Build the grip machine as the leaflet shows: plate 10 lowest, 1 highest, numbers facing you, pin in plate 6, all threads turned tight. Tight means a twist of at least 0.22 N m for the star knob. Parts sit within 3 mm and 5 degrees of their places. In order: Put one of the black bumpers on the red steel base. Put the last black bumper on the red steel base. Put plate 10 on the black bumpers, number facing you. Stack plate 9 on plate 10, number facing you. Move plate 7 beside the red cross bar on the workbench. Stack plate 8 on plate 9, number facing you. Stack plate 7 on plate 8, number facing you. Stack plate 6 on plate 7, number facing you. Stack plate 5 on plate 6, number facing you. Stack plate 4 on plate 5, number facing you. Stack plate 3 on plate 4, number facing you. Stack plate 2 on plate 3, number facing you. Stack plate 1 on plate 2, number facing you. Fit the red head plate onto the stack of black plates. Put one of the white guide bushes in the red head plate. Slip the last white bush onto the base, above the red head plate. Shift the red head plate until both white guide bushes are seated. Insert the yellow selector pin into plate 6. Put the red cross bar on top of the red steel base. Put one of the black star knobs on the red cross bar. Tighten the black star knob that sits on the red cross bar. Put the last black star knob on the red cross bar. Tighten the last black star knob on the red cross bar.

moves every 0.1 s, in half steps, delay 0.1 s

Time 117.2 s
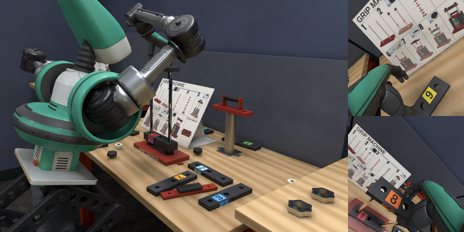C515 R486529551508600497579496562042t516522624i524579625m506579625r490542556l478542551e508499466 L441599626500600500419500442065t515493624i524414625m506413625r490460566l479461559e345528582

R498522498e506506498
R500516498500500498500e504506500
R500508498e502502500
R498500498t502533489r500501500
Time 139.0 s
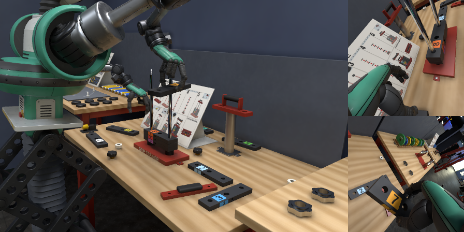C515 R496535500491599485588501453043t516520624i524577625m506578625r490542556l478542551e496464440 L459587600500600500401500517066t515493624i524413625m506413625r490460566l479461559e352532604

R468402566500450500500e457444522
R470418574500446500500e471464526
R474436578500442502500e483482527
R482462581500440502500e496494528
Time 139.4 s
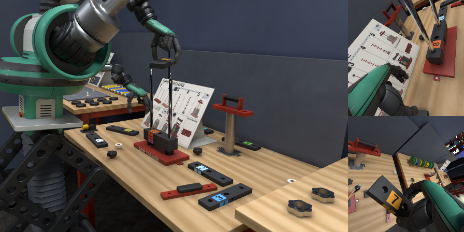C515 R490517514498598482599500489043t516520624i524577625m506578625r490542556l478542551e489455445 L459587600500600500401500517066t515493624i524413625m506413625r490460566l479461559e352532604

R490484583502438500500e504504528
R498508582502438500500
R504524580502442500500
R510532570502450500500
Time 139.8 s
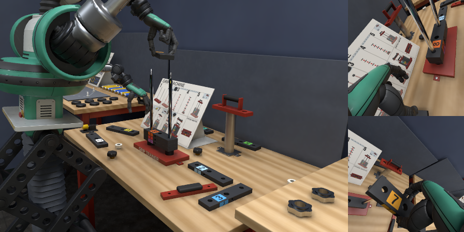C515 R489516531505598482594501533043t516520624i524577625m506578625r490542556l478542551e491458452 L459587600500600500401500517066t515493624i524413625m506413625r490460566l479461559e352532604

R511532557502460500500
R510526540504472502500
R509516526504482502500
R505506512
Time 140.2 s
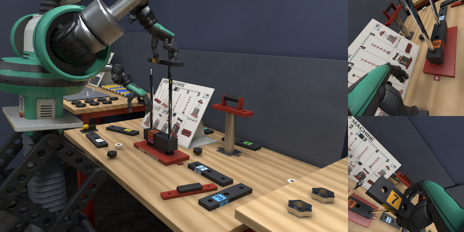C515 R491523542509598484583502556043t516520624i524577625m506578625r490542556l478542551e495462455 L459587600500600500401500517066t515493624i524413625m506413625r490460566l479461559e352532604

hold
hold
R500494500
hold
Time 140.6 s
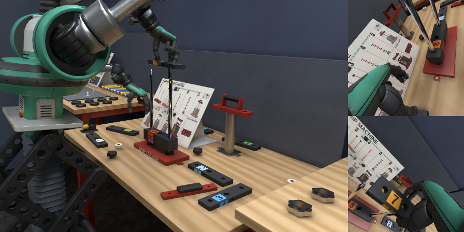C515 R492524543509598485581501558043t516520624i524577625m506578625r490542556l478542551e495463455 L459587600500600500401500517066t515493624i524413625m506413625r490460566l479461559e352532604

R494496506500500498500
R487500515502498494500
R477504527502498492500
R474508535501498490500
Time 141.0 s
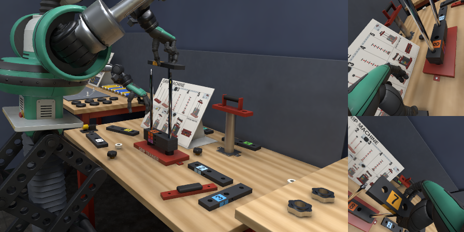C515 R491525545512598486581499559043t516520624i524577625m506578625r490542556l478542551e494463460 L459587600500600500401500517066t515493624i524413625m506413625r490460566l479461559e352532604

R476510533502498492500
R481512523502498494500
R489516511502500496500
R494518502
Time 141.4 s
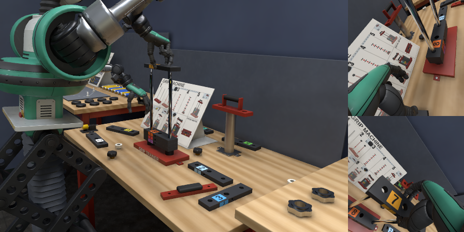C515 R487528552517598486580494560043t516520624i524577625m506578625r490542556l478542551e492463467 L459587600500600500401500517066t515493624i524413625m506413625r490460566l479461559e352532604

R498520498
R498520498
R498516500
R498510500
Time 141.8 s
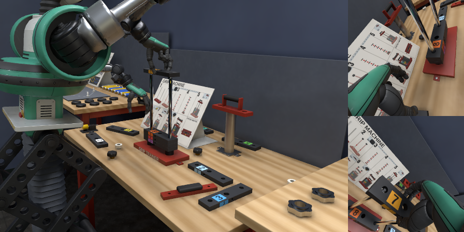C515 R487534551517598487580494559043t516520624i524577625m506578625r490542556l478542551e493465469 L459587600500600500401500517066t515493624i524413625m506413625r490460566l479461559e352532604

Rt501534488r500501500
hold
hold
hold
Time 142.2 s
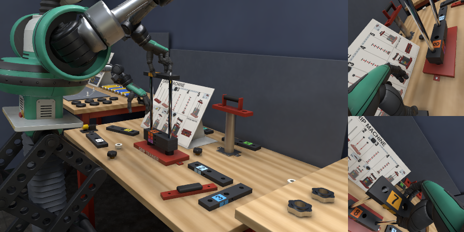C515 R487536552517598487580494559043t515520624i524577625m506578625r490543556l478542551e494465469 L459587600500600500401500517066t515493624i524413625m506413625r490460566l479461559e352532604

hold
hold
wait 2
R496506500
R496524500
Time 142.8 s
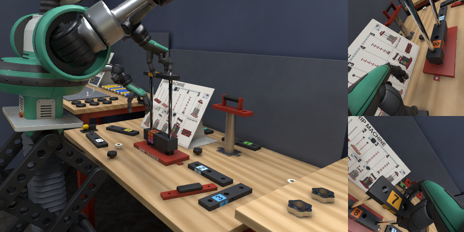C515 R487536552517598487580494559043t515520624i524577625m506578625r490543556l478542551e494465469 L459587600500600500401500517066t515493624i524413625m506413625r490460566l479461559e352532604

R496550498e503514518
R496568500e503520524
R498582500500498498500e504528532
R496588500e506538536
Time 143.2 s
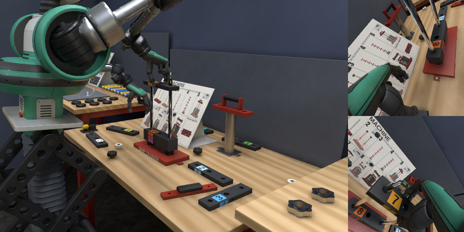C515 R487551551518597486580494559043t514520624i524577625m506578625r490543556l478542551e495470474 L459587600500600500401500517066t515493624i524413625m506413625r490460566l479461559e352532604

R496588500
R496590500502500500500e518564529
R496590500e525586523
R496590500e525594517 Le500500500
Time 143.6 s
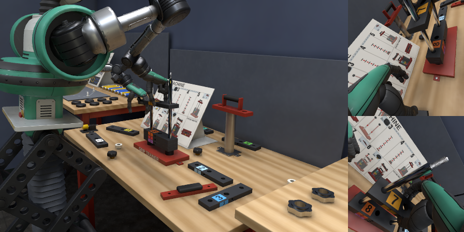C515 R487570551518597486580493559042t514520624i524577625m506578625r490543556l478542551e498483481 L459587600500600500401500517066t515493624i524413625m506413625r490460566l479461559e352532604

R496590498t504534489m500481494e519598513
R496586498502500498500e514596507
R496574498e508584504
R496558498
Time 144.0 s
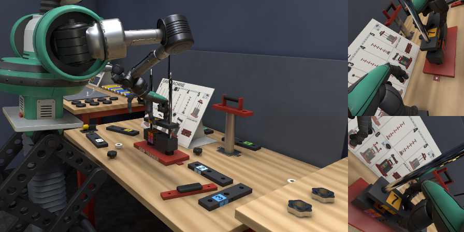C515 R487589551519597487580492559042t515520624i524577625m506578625r490543556l478542551e501503482 L459587600500600500401500517066t515493624i524413625m506413625r490460566l479461559e352532604

R496538498
R496524498t502526493i499486498m499486496e500528498
R496510500t500509499i499495500m500495499
R498502498t500499500i500501500m500501500
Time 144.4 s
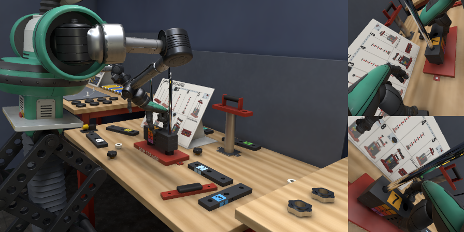C515 R487596552519597488580492559043t514520624i524578626m506578626r490543556l478542551e501509483 L459587600500600500401500517066t515493624i524413625m506413625r490460566l479461559e352532604

R498502498t500499500i500501500
Rt500498500i500501500m500501500
Rt500498500i500501500m500501500
Rt500493500i500505500m500505500r500499501l500499501
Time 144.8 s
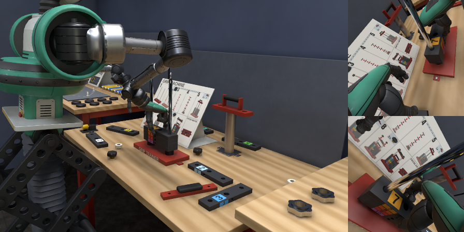C515 R487596552519597487580492559048t514517624i524580626m506581626r490543556l478542551e501509483 L459587600500600500401500517066t515493624i524413625m506413625r490460566l479461559e352532604

Rt501489500i500511499m500510499r500500503
Rt501491500i500508499m500507499r500499504l501498505
Rt500496500i500502500m500502500r500497505l501499503
Rt500499500i500497500m500498500r500498506l501499505
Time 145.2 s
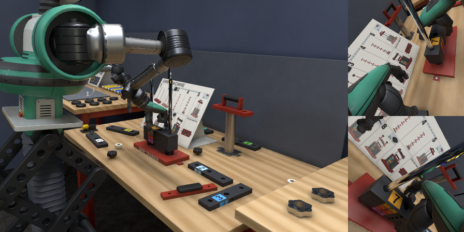C515 R486596551519597487580492559067t515507624i524589625m506589625r490541561l479540555e501509483 L459587600500600500401500517066t515493624i524413625m506413625r490460566l479461559e352532604

Rr500499505l500499504
Rl500499504
Rl500500502
Rr500500501
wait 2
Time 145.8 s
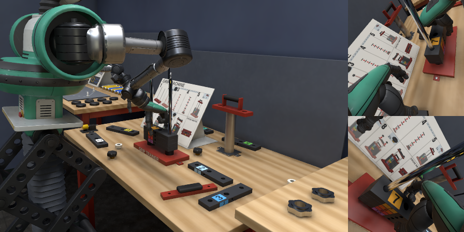C515 R487596551519597487580492559065t515507624i524586625m506587625r490540566l478539560e501509483 L459587600500600500401500517066t515493624i524413625m506413625r490460566l479461559e352532604

hold
hold
R500500500
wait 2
R500500500
hold
R500498500
R498488502 L496502504500508500500
R492474504 L492504508500518500500
R480458503 L487510517500534500500
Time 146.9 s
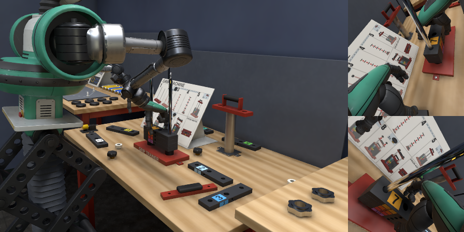C515 R486594552519597487580492559065t515507624i524586625m506587625r490540566l478539560e501508483 L458587601500600500403500523066t515493624i524413625m506413625r490460566l479461559e352532604

R466450496 L483514521500548500500
R451452481e496476506 L479518525500560500500
R442454469e496476506 L476520529500568500500
R448446465498498502500e500472498 L474522531498572500500
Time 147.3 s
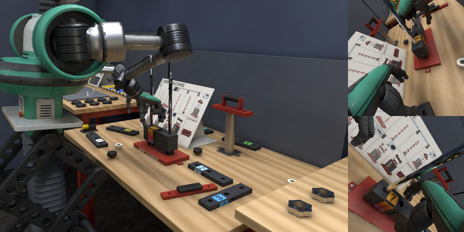C515 R477584549519597488580492559065t515507624i524586625m506587625r490540566l478539560e501504483 L454591606500600500420500560066t515493624i524413625m506413625r490460566l479461559e356535604

R460432464498496502500 L474520531498574500500
R480408469500494502500 L474522531500576500500
R496390472500492504500e515444449 L474522531502578500500
R509380473500488504500e514434433 L472522532502578502500
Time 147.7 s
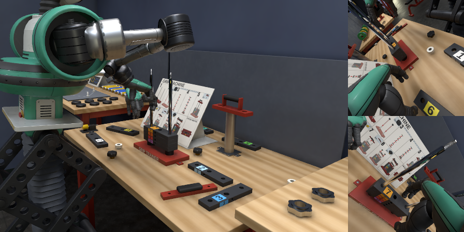C515 R471566542518598489578493563065t515507624i524586625m506587625r490540566l478539560e503495477 L449595613501600499462501593066t515494624i524413625m506413625r490460566l479461559e368539604

R515376473500488504500e514438423 L472522532502578502500
R516374471500486504500e511448415 L474522533500576502500
R520376469500486504500e509456407 L472524534502576502500
R526378465502484504500e503462400 L474522531502574502500
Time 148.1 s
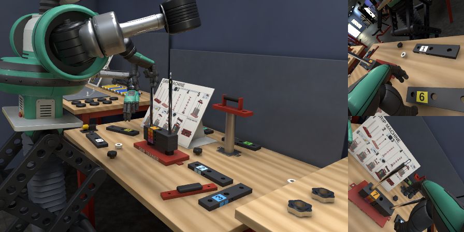C515 R474540536517598492571494570065t515507624i524586625m506587625r490540566l478539560e505483460 L443600620501600499516501599066t515494624i524413625m506413625r490460566l479461559e381539603

R532382460502482506500 L476520529502568502500
R542388454500480506500 L481514523502552502500
R553400449500476508500 L487508517504536502500
R569424442500472508500 L493504510504520502500
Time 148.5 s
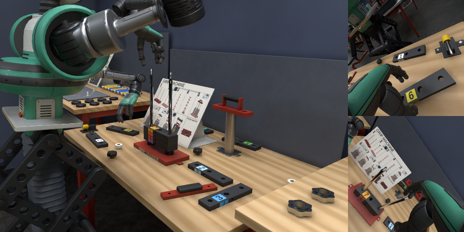C515 R482517527513599496560495580065t515507624i524586625m506587625r490540566l478539560e504481436 L439603625501600499552501585066t515494624i524413625m506413625r490460566l479461559e388537603

R585456437500470508500
R595498441500470508500
R595536447501470510500
R588568457500474508500 L500500500
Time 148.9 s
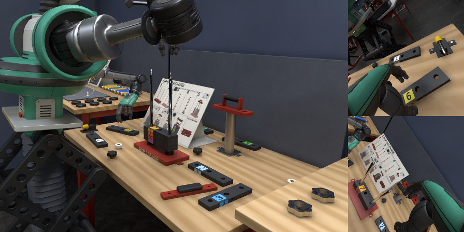C515 R500515515507600499541498591065t515507624i524586625m506587625r490540566l478539560e500494414 L439604625500600500555500583066t515493624i524413625m506413625r490460566l479461559e388537603

R578588468500476506500
R567604478498478506500
R559612485498480506500e486526473
R549616489498482504500
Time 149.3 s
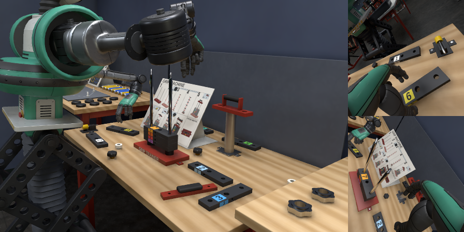C515 R514535510502600500526500597065t515507624i524586625m506587625r490540566l478539560e495502405 L439604625500600500555500583066t515493624i524413625m506413625r490460566l479461559e388537603

R542616494500484502500
R530618498500488502500
R524608503500492502500
R514584505
